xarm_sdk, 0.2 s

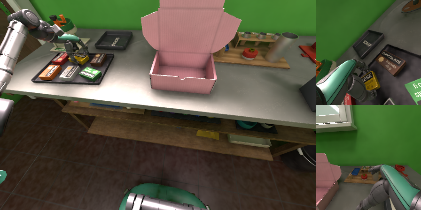R 502 -364 216, 37 62 -69, 93 -25 27, 96, tips 15 -12 123, 23 106 124, 6 106 125, -10 40 66, -21 39 60. L 656 495 22, 0 1 -100, -98 17 0, 50, tips 15 -13 125, 24 -77 126, 7 -78 126, -10 -40 66, -22 -39 60. Base. Head 10 41. Camera 176 15 362, 58 13 -80, 17 -98 -4
right.set_servo_cartesian([502.1, -364.2, 215.9, 158.5, -41.7, 89.7])
right.set_gripper_position(850)
right.move_thumb(15.1, -12.3, 123.0)
right.move_index(23.2, 105.6, 124.3)
right.move_middle(6.1, 106.3, 125.3)
right.move_ring(-10.1, 40.1, 66.4)
right.move_little(-21.4, 39.3, 59.9)
left.set_servo_cartesian([655.6, 495.0, 21.9, 179.8, 0.3, -100.0])
left.set_gripper_position(441)
left.move_thumb(15.1, -12.5, 124.5)
left.move_index(23.6, -76.7, 125.7)
left.move_middle(6.8, -78.0, 125.7)
left.move_ring(-10.2, -39.9, 65.9)
left.move_little(-21.6, -39.0, 60.0)
base.move(0.0, 0.0, 0.0)
head.move(10.0, 40.9)

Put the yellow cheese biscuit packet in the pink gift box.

right.move_thumb(14.9, -12.0, 123.1)
right.move_index(22.6, 105.6, 124.3)
right.move_middle(5.4, 106.3, 125.3)
right.move_ring(-10.2, 40.2, 66.3)
right.move_little(-21.2, 39.3, 59.9)
left.set_gripper_position(295)
left.move_thumb(15.6, -23.8, 123.0)
left.move_index(23.6, -74.9, 124.7)
left.move_middle(5.8, -73.4, 124.2)
left.move_ring(-10.2, -40.4, 63.3)
left.move_little(-20.6, -39.0, 57.5)
base.move(0.0, 0.1, 0.0)
